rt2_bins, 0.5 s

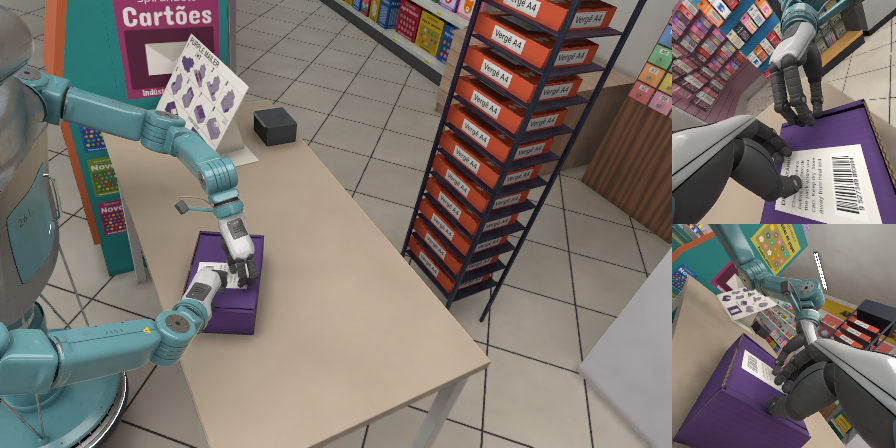R 544 -168 102, 18 50 -85, 28 80 53, 19, tips 15 28 125, 21 62 125, 4 62 125. L 590 -98 91, 2 -2 -100, -54 84 -2, 29, tips 14 -26 124, 21 -70 125, 4 -70 125. Base. Camera 632 -857 897, 16 75 -64, 99 -10 13

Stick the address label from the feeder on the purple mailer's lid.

0 128 130 148 128 128 128 204 129 145 126 128 128 128 128 128 128 128 128 128 128 128 128 172 129 129 128 128 129 128 128 128 128 128 128 128
